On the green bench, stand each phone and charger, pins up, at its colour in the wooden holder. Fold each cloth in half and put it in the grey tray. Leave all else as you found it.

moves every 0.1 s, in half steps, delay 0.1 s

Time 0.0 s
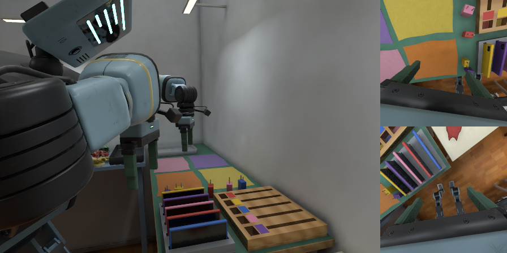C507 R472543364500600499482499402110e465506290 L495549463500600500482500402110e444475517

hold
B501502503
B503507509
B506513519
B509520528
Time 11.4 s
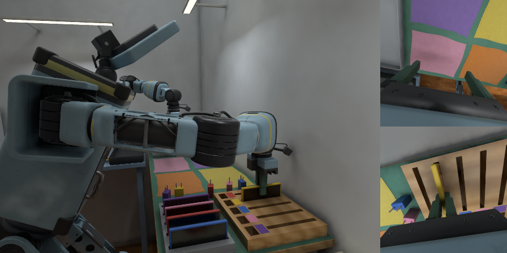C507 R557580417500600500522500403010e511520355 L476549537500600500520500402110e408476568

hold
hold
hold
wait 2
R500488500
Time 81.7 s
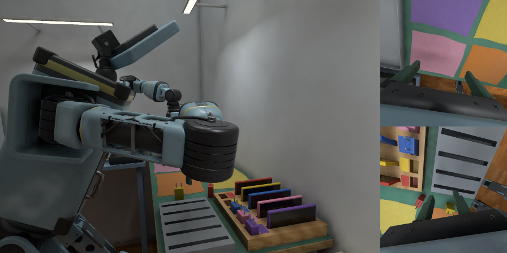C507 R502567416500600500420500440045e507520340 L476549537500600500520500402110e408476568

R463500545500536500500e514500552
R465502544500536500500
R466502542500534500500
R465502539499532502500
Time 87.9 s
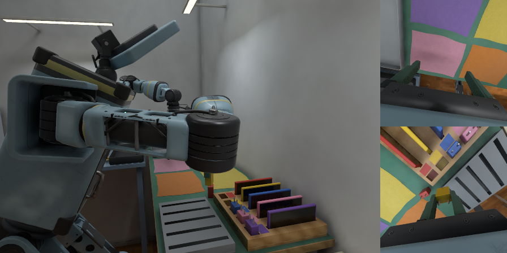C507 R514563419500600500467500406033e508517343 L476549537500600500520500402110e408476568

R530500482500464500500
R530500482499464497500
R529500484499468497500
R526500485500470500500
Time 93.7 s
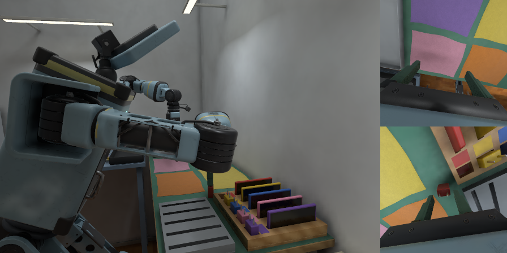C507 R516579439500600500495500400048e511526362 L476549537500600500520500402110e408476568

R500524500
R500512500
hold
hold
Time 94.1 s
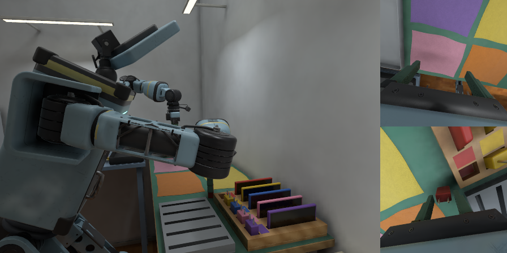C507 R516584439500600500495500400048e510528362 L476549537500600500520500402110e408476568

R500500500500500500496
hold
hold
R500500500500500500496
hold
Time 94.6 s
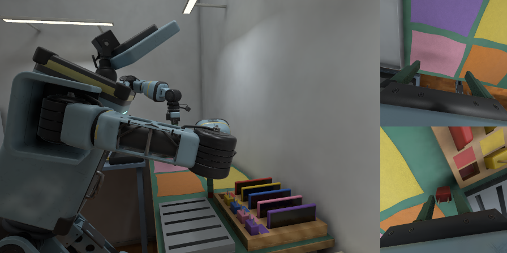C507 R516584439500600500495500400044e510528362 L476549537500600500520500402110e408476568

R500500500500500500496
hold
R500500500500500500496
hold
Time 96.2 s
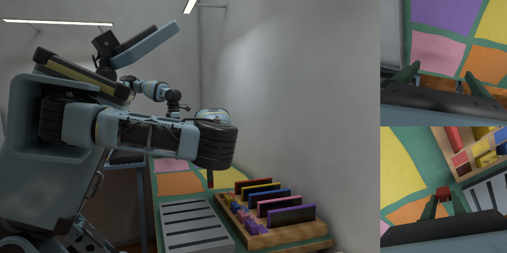C507 R516574439500600500495500400033e511523362 L476549537500600500520500402110e408476568

R507474488500498500500
R513486480500490500500
R519492471498482499500
R526496457498476499500
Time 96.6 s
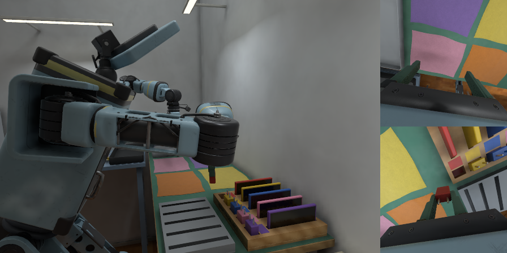C507 R518569436500600500500500400033e512520360 L476549537500600500520500402110e408476568

R530500448500474500500
R528504451500476500500
R522506464500480500500
R515512476500486500500
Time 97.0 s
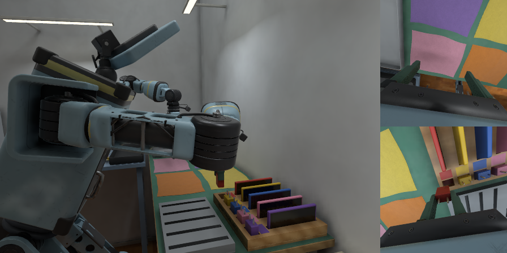C507 R523569426500600500518500402033e510519351 L476549537500600500520500402110e408476568

R509520484
R506522492
R502518496
R500510500
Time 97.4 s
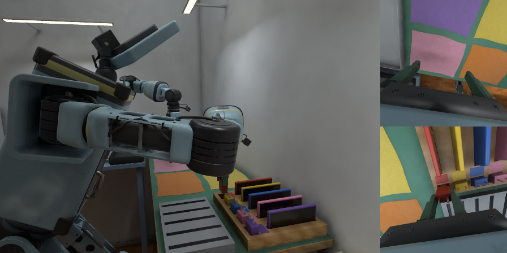C507 R525573423500600500522500402033e509521348 L476549537500600500520500402110e408476568

hold
hold
hold
R500504500500498500500
R500510500500494500500
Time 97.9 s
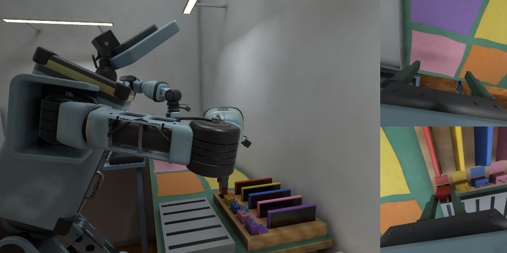C507 R525574423500600500522500402033e509522348 L476549537500600500520500402110e408476568

R500514500500494500500
R499514502500496500500
R500516500
R500518500
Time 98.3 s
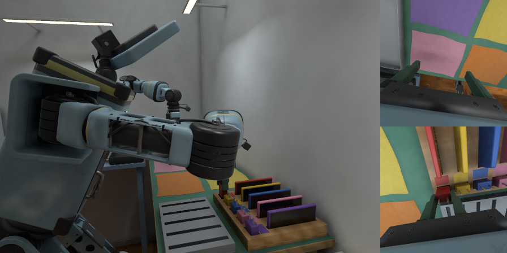C507 R525577423500600500526500403033e509523348 L476549537500600500520500402110e408476568

R500520500
R500522500
R500520500
R500516500
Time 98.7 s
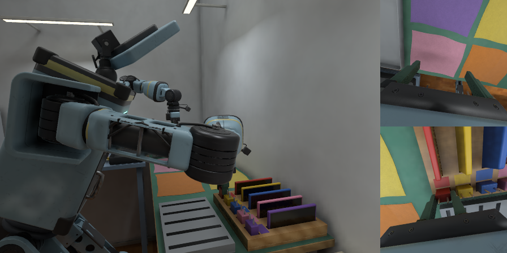C507 R525581423500600500526500403033e509525348 L476549537500600500520500402110e408476568

hold
hold
R500502500
hold
R500502500500500500510
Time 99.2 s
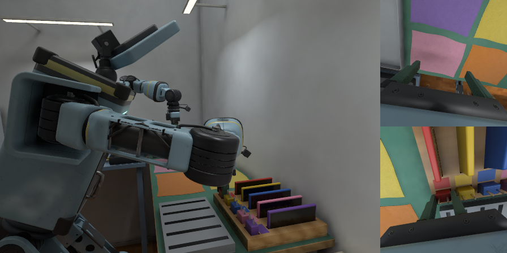C507 R525582423500600500526500403033e509526348 L476549537500600500520500402110e408476568

R500502500500500500503
hold
hold
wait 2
R500488500e502486501
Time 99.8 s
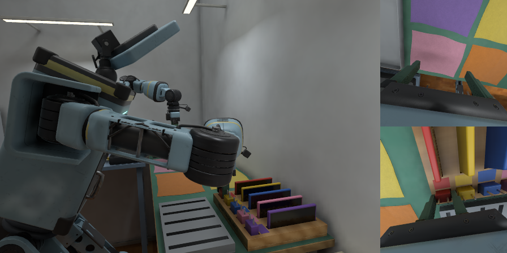C507 R525583423500600500526500403036e509526348 L476549537500600500520500402110e408476568

R500476500
R500462500
R498452499
R498440495
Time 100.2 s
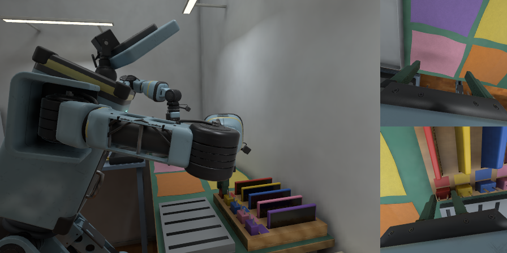C507 R525578423500600500525500403036e509523348 L476549537500600500520500402110e409475568

R494440489
R486450472500496500500
R476462456500490500500
R468470440500486500500
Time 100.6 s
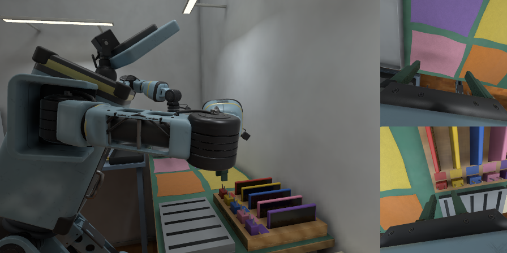C507 R524566420500600500527500404036e509517345 L476549537500600500520500402110e408475568

R462472428500486500500
R458472422497486501500
R457472420499484502500
R459472420500484500500
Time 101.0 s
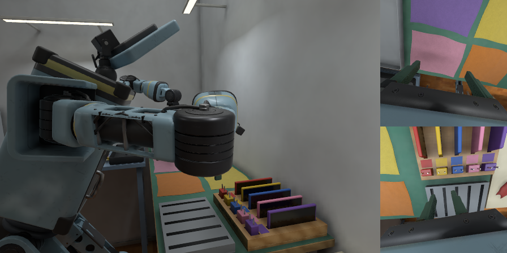C507 R516560406500600500536500407036e504514330 L476549537500600500520500402110e408475568

R459472420500484500500
R457474424499484502500
R461476430499486502500
R469480442497490501500
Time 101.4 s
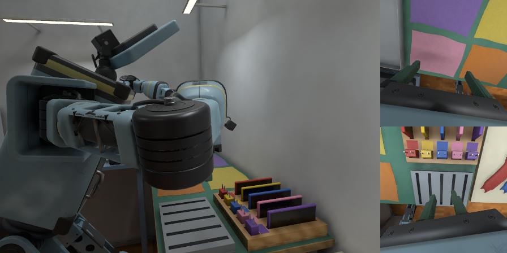C507 R506554389500600501547500412036e493511314 L476549537500600500520500402110e408475568

R476484455498492499500
R483488469500494500500
R490492478500496500500
R496496489499498502500
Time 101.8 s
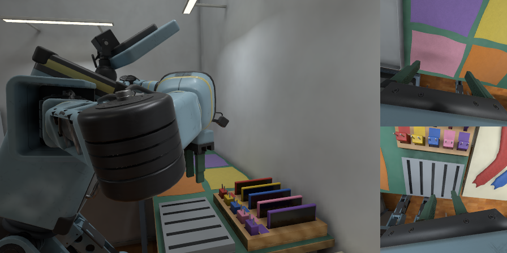C507 R501550379501600500553500415036e484509305 L476549537500600500520500402110e408475568

hold
hold
hold
hold
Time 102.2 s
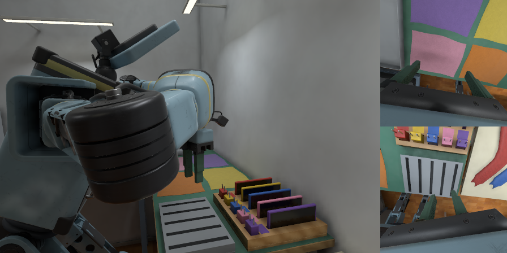C507 R500550378500600500554500416036e483509304 L476549537500600500520500402110e408475568

L499500502
L500504509e493512506
Re498492499 L501508518501502498500e488530512
L499512528499504497500e479544517
L496516538500504496500e474558519
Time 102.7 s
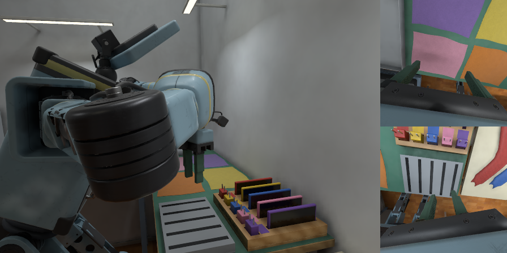C507 R500550378500600500554500416036e483509304 L477550540501600500519500402110e407478569

L494524543502504496500e470566519
L490528548e466574518
L484534552501502498500e461582513
L479538556501500498500e459586508
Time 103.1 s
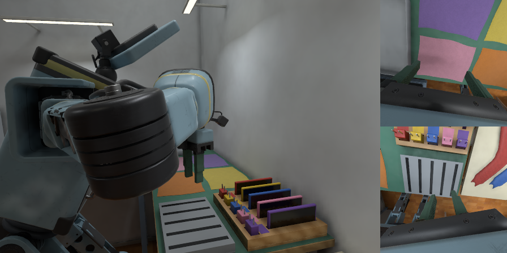C507 R500550378500600500554500416036e483508304 L475555549503600500517499401110e401492573

L474542554502498501500
L469544550501496503500
L467544545501496503500e462580492
L466542537501496503500
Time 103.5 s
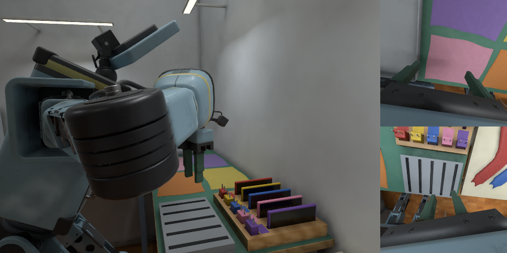C507 R500550378500600500554500416036e483508304 L469564561503600500518499402110e393511574

L467538529500496504500
L475530522500496504500
L483520514
L490512507501498503500
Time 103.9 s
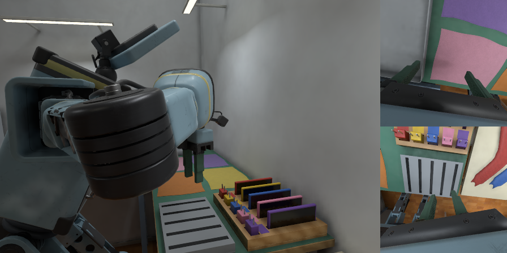C507 R500550378500600500554500416036e483508304 L463571567501600500521500402110e387523572

hold
hold
L501508498500500500493
L500518500
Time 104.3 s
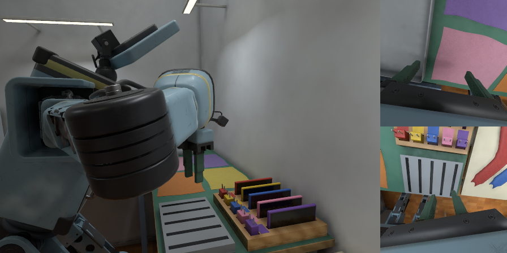C507 R500550378500600500554500416036e483508304 L463573567500600500522500402110e386524571

L500524500
L500528500500500500493
L500530500
L500530500500500500493
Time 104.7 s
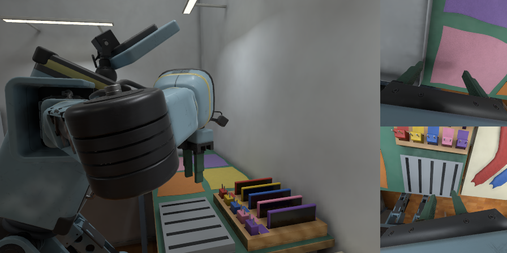C507 R500550378500600500554500416036e483508304 L463578567500600500522500402096e386525571

L499528497
L499528497500500500493
L500530500
L500528500500500500493e501510498
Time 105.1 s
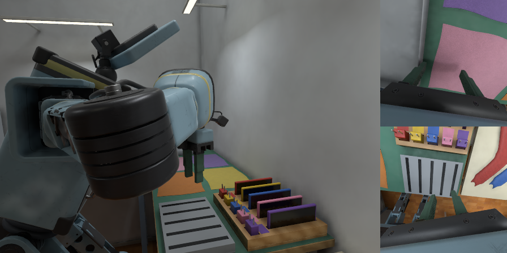C507 R500550378500600500554500416036e483508304 L463584567499600500522500402082e386525571

L500526500e499512497
L500522500501500498493e501506498
L500518500
L500514500500500500493
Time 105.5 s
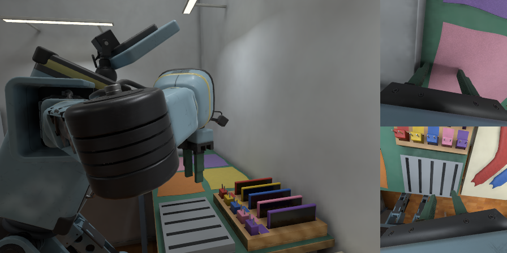C507 R500550378500600500554500416036e483508304 L463590567500600500522500402068e386526571

L502512501
L500510500500500500493
hold
L499506502500500500493
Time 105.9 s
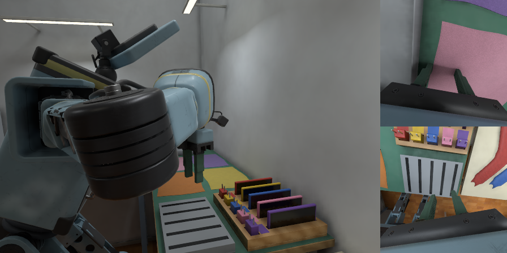C507 R500550377500600500554500416036e483508304 L463591567500600500522500402054e386526571

R499500502
L498506504502500501493
hold
hold
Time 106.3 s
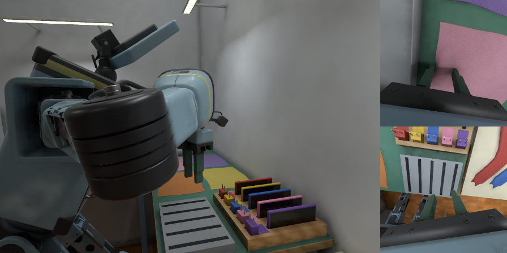C507 R500550378500600500554500416036e483508304 L463591566501600499521499402041e386526571

L497506501502500501493
L498506499
L499504497502500501494
L500504496
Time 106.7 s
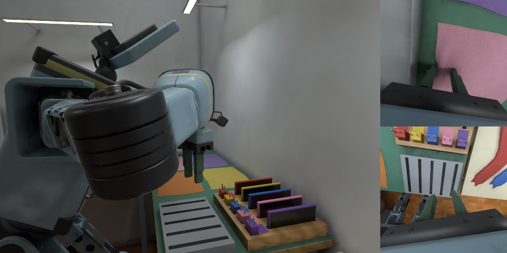C507 R500550378500600500554500416036e483508304 L463591566501600499521499402029e386526571

L500504496502500501493
L501504494
L500504496499500502495
L501504494499500502492
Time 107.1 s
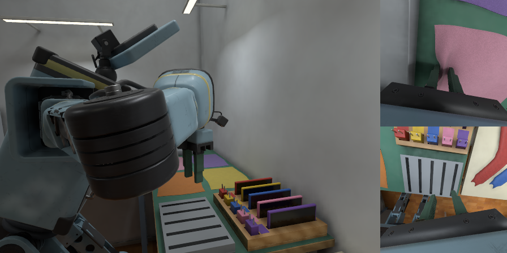C507 R500550378500600500554500416036e483508304 L463591565500600500522500402022e387526571

L500504496500500500493
L501504494500500500495
L501504494500500500497
L501504494500500500497
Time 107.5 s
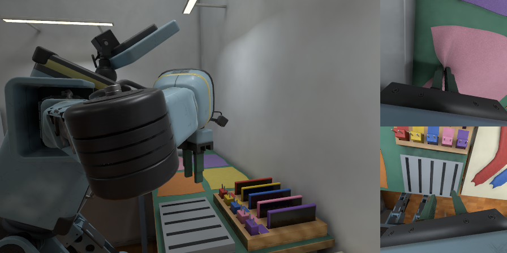C507 R500550378500600500554500416036e483508304 L464591563500600500522500402004e387525571

L501504494
L499504493500500500497
hold
hold
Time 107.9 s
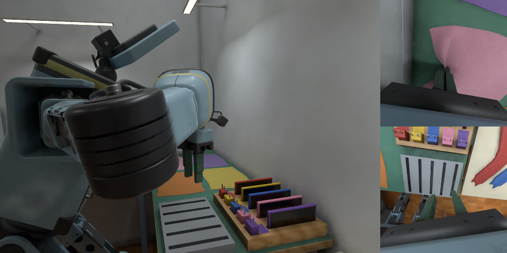C507 R500550378500600500554500416036e483508304 L464591563500600500522500402003e388525572

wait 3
L501494494
L501482492
L503468493
L501464492
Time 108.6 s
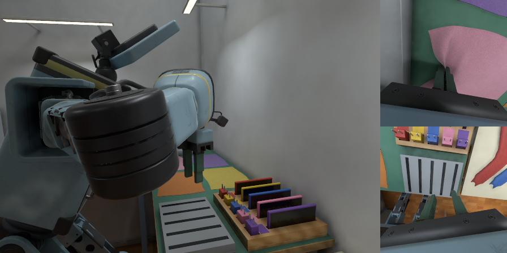C507 R500550378500600500554500416036e483508304 L464590562500600500522500402003e388525572

L503460488
L502460486
L504460480505500502500
L506462476510500502500
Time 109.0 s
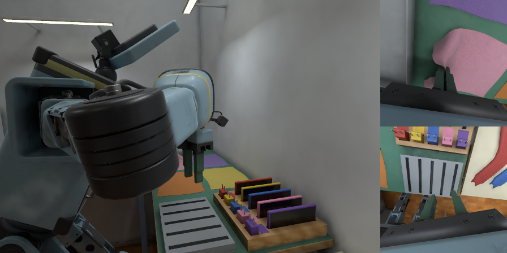C507 R500550378500600500554500416036e483508304 L464581559500600500522500402003e388523572

L508462471512500503500
L509466469514500504500
L508468466514500504500e558372502
L508472462512500503500e559404491
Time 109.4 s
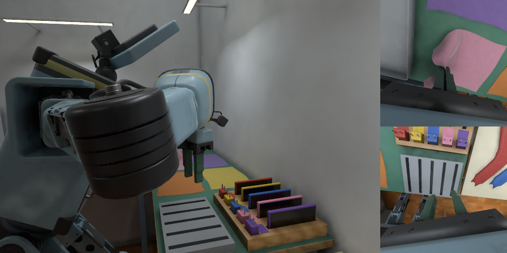C507 R500550378500600500554500416036e483508304 L466574554498600509522510403003e396504574

L510478458512500503500
L510482458514500502500
L511484455513500501500
L510488458512500503500
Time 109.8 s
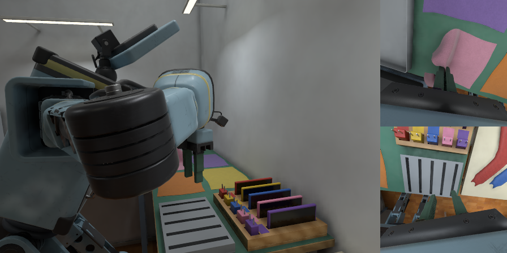C507 R500550378500600500554500416036e483508304 L467568545496598520522520404003e409485572

L507490468509500504500
L505494478505502502500
L503496488
hold
